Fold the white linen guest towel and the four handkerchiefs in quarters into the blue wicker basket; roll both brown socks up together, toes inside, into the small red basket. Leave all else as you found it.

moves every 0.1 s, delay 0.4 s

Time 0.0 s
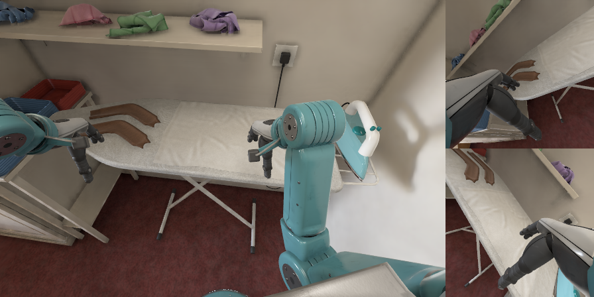C550 R528598328500600500478500598096t515488623i521606624m504606625e546607265 L428590320500600500522500402096t515512623i521394624m504394625e386571248 E487550

hold
E509498
E533492
E566484
E598476
E620470
E628468
E619470
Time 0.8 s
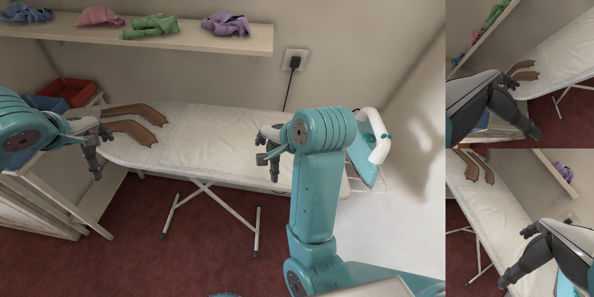C549 R535598325500600500486500599096t515488623i521606624m504606625e548607261 L436590325500600500514500401096t515512623i521394624m504394625e388571257 E492548

E595476
E560485
hold
hold
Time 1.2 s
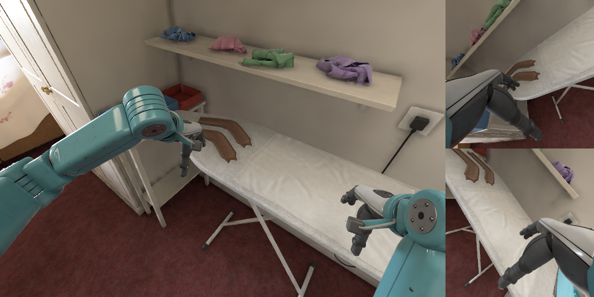C542 R579601296500600500536500593096t515488623i521606624m504606625e559610234 L492593344500600500464500407096t515512623i521394624m504394625e417574309 E521541

hold
hold
hold
hold
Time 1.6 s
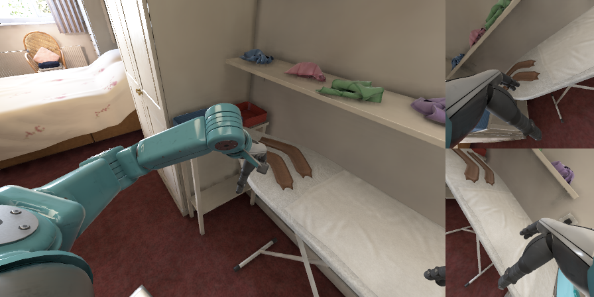C538 R594602273500600500560500580096t515488623i521606624m504606625e559612218 L524594343500600500441500420096t515512623i521394624m504394625e442576328 E537537

L495500499t500499500i500501500m500502500
L488500498t500493501i500507501m500507500
L480501496t500489501i500512501m500512500
L474501495t500485501i500514501m500512500
L468501495t500487500i500512500m500512500
L464502494t500488500i500511500m500512500
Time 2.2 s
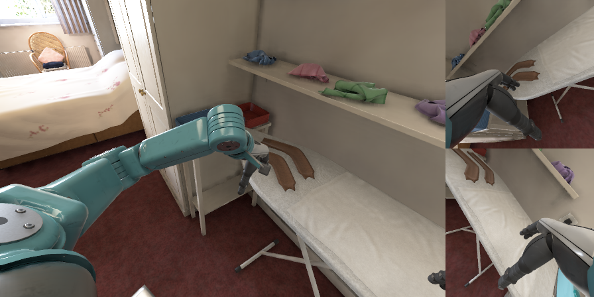C538 R595603272500600500560500580096t515488623i521606624m504606625e559612218 L524594342500600500440500420096t515512623i521395624m504394625e442576328 E537537

L462502494t500487500i500511500m500512500
L463502494t500488500i500512500m500512500
L467501494t500496500i500502500m500501500
L472501495t500487498i500507499m500503499
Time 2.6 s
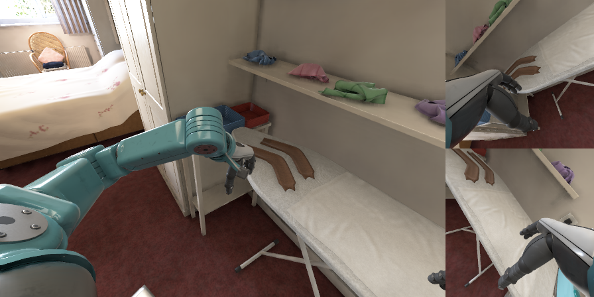C538 R595603272500600500560500580096t515488623i521606624m504606625e559612218 L513595341500600500440500420073t515497624i521410626m504408625e429573326 E537537

L482501497t500499500i500503500m500504500
L492500499t500495499i500506499m500504499
L497500501t501486497i500512498m500508499
Lt500501500i500500501m500500501
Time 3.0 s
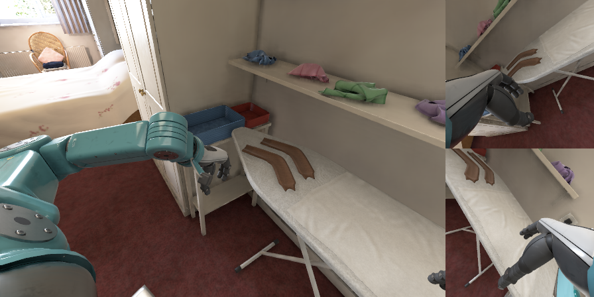C538 R595602272500600500560500580096t515488623i521606624m504606625e559612218 L499596338500600500440500420048t515485624i521422626m504421625e410561319 E537537

Li500496501m500500501
hold
Lt500505501
B507501494
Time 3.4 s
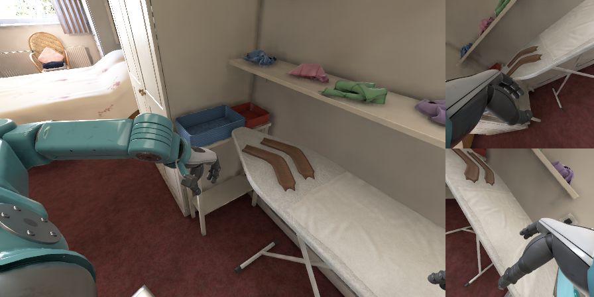C538 R595603272500600500560500580096t515488623i521606624m504606625e559612218 L492596337500600500440500420035t516477623i521429625m504424624e403552316 E537537

B519504483
B532506471
B543508462
B552509455
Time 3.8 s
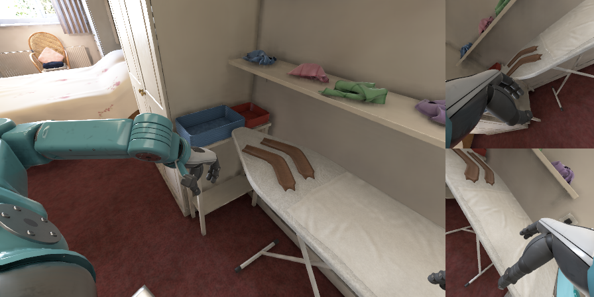C538 R595602272500600500560500580096t515488623i521606624m504606625e559612218 L492596337500600500440500420041t515480624i521425626m504425625e403552316 E537537

B557509450
B559509447
B558509448
B554509452
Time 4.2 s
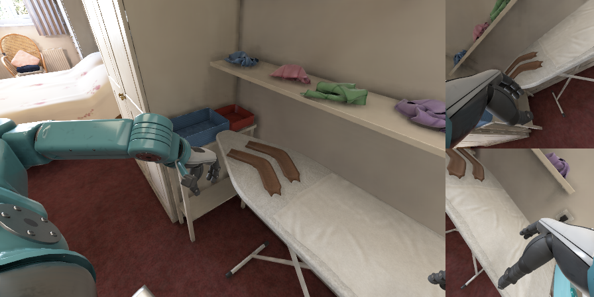C538 R595602272500600500560500580096t515488623i521606624m504606625e559612218 L492596337500600500440500420042t515482624i521425626m504425625e404552316 E537537

B546508458
B536506466
B525504477
B513502489
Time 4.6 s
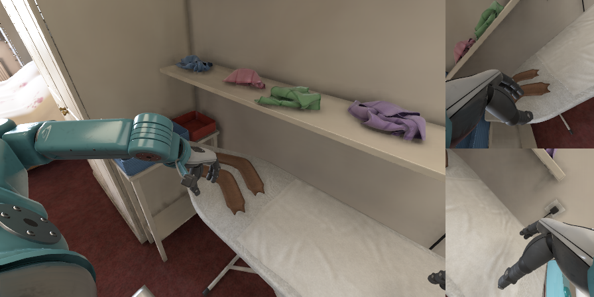C538 R595603272500600500560500580096t515488623i521606624m504606625e559612218 L492596337500600500440500420042t515482624i521425626m504425625e403552316 E537537

hold
hold
hold
hold
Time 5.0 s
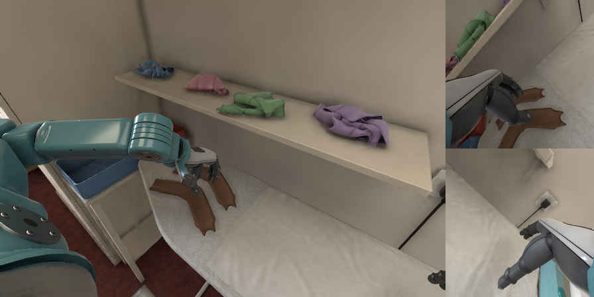C538 R595603272500600500560500580096t515488623i521606624m504606625e558612217 L492596337500600500440500420042t515482624i521425626m504424625e403552315 E537537

hold
hold
hold
R500498500 L500498500
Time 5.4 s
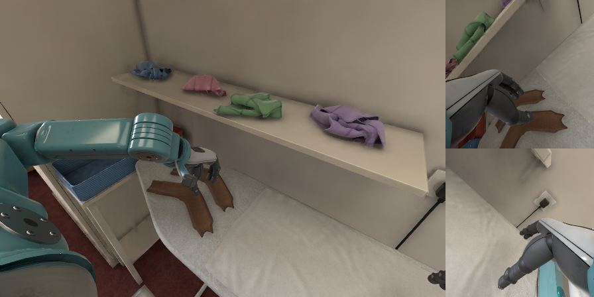C538 R595602272500600500560500580096t515488623i521606624m504606625e559612218 L492596337500600500440500420042t515482624i521425626m504424625e404552316 E537537

R500492500e500492499 L500492500e500495499
R500484500e500483497 L500484500e500489498
R500478499e500477497 L499478499e500485498
R500474499e502476500 L500474499e501485498
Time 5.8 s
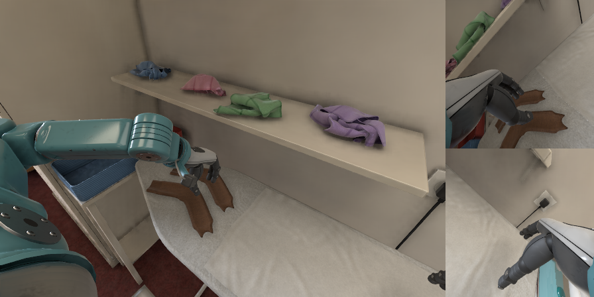C538 R595602272500600500560500580096t515488623i521606624m504606625e559612218 L492596337500600500440500420042t515482624i521425626m504424625e403552316 E537537

R500473500e502476502 L501473500e501485499
R500476501e501477501 L500476501e501485499
R500479501e500479499 L500479500e501485498
R500480500e500479497 L500481500e501485498
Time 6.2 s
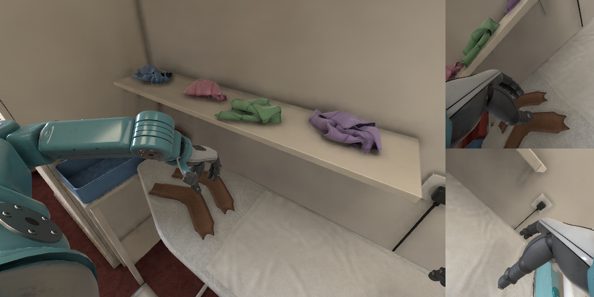C538 R595602273500600500560500580096t515488623i521606624m504606625e560610219 L493595338500600500440500420042t515482624i521425626m504424625e404552316 E537537

R500480500e499479497 L500480500e501484498
R500480500e499479497 L500479500e501484498
R500479500e500479498 L500479500e501484499
R500481500e500480497 L500481500e501485499
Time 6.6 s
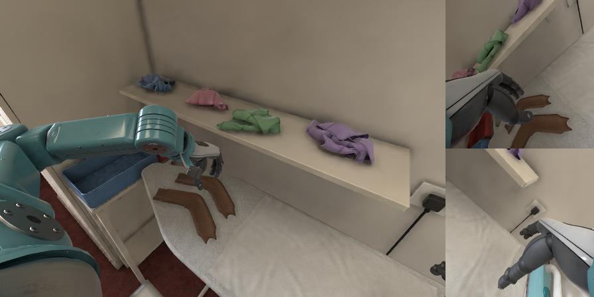C538 R597600275500600500560500580096t515488623i521606624m504606625e562609221 L494594340500600500440500420042t515482624i521425626m504424625e406555318 E537537

R500486500e498482494 L501487500e500486498
R500494500e498489494 L501494501e500492498
Re499496497
L500500500
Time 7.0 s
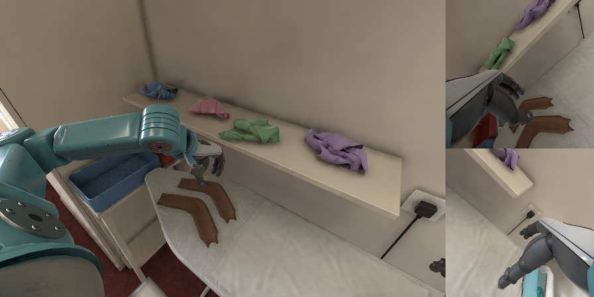C538 R598601277500600500560500580096t515488623i521606624m504606625e563610222 L495594342500600500440500420042t515482624i521425626m504424625e408558319 E537537

hold
hold
hold
E488506
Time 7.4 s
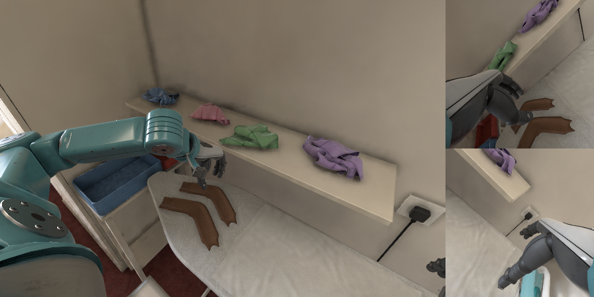C538 R599603278500600500560500580096t515488623i521606624m504606625e563611220 L496596343500600500440500420042t515482624i521425626m504424625e409560319 E537537

E462518
E429533
E401546
E390551
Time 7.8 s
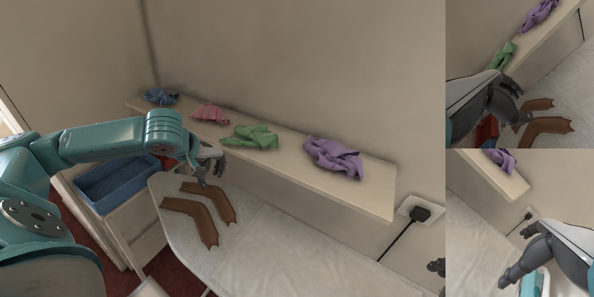C538 R599603278500600500560500580096t515488623i521606624m504606625e563611220 L496596342500600500440500420042t515482624i521425626m504424625e409560319 E537537

E398547
E424535
hold
hold
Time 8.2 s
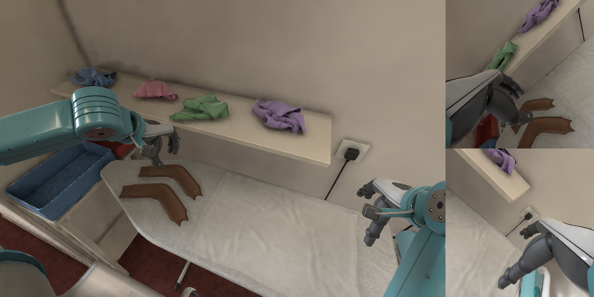C546 R578599306500600500532500595096t515488623i521606624m504606625e562607241 L460593336500600500468500405042t515482624i521425626m504424625e384557286 E519546

hold
hold
hold
hold
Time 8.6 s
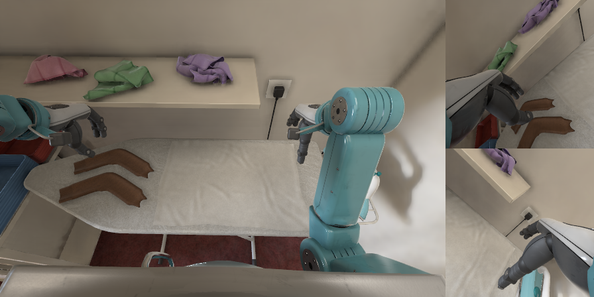C555 R550596327500600500501500600096t515488623i521606624m504606625e555604260 L429590319500600500499500400042t515482624i521425626m504424625e372554248 E501554

hold
R502505500t500505501i500495501m500495500e505502496 L502506500t500498500i500502500m500501500
R503511500t500510501i500490501m500489500e511504492 L504514500t500492499i500505499m500503499
R505519501t500511501i500488501m500488500e518507487 L507524501t500497500i500502500m500501500
R507525501t500513500i500488500m500488500e523508483 L509531503t500492499i500505499m500503499
R509529502t500512500i500489500m500488500e529507481 L512536506t500502500i500499500m500501500
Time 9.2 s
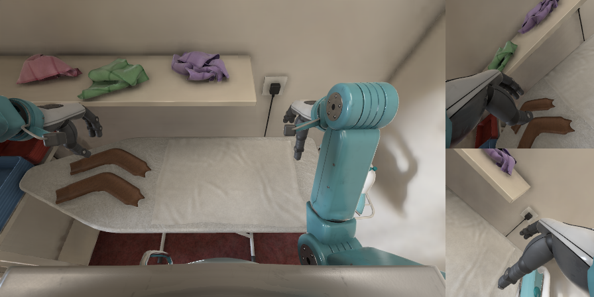C555 R549596328500600500500500600096t515488623i521606624m504606625e555604261 L428589318500600500500500400042t515482624i521425626m504424625e372553247 E500554

R510531503t500512500i500489500m500488500e534504481 L513539508
R510532505t500513500i500489500m500488500e536502483 L513539509
R509532505t500512500i500488500m500488500e535499486 L513538511
R509531506t500502500i500499500m500499500e529498488 L513536513500501500500
